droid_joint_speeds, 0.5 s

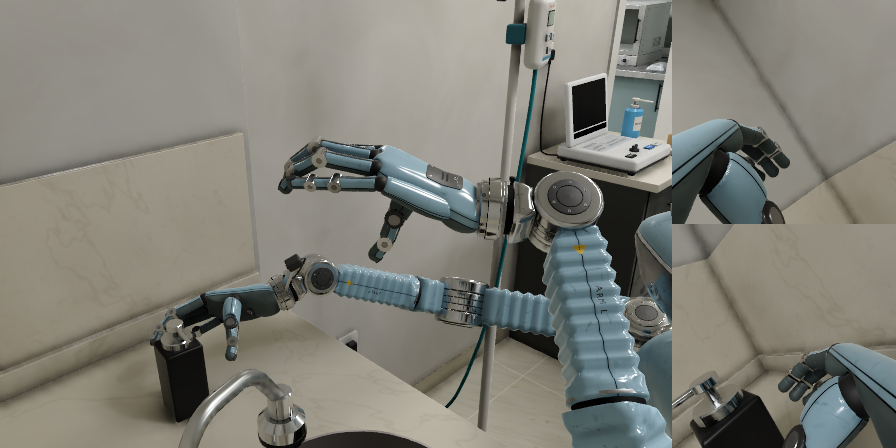R joints 98 45 -37 48 -101 38 -124, 906 -100 980, 19 88 -43, 98 -21 1, 108, tips 16 23 126, 25 155 127, 7 155 127, -11 156 122, -28 156 103. L joints 129 63 -43 99 46 -79 57, 653 67 1284, 67 -17 -72, -73 5 -68, 108, tips 16 -23 126, 25 -155 127, 7 -155 127, -11 -156 122, -28 -156 103. Torso joints 150. Camera 610 699 1543, 7 -92 -39, -100 -6 -3

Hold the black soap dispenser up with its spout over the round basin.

[0.05, -0.21, -0.09, -0.16, -0.10, -0.13, 0.06, 0.00, 0.000, 0.000, 0.000, 0.000, 0.000, 0.000, 0.000, 0.000, 0.000, 0.000, 0.000, 0.000, 0.000, 0.000, 0.000, 0.00, 0.00, 0.00, 0.00, 0.00, 0.00, 0.00, 0.00, 0.000, 0.000, 0.000, 0.000, 0.000, 0.000, 0.000, 0.000, 0.000, 0.000, 0.000, 0.000, 0.000, 0.000, 0.000, 0.000]
